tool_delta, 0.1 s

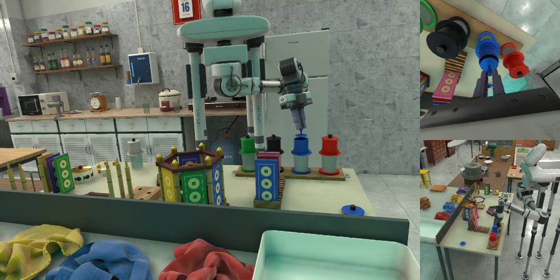R 322 223 1036, 11 95 -28, 93 -1 35, 11. Base. Camera 416, -2 24 97, 100 8 0

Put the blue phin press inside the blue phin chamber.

R501499504500500500497 B500500500
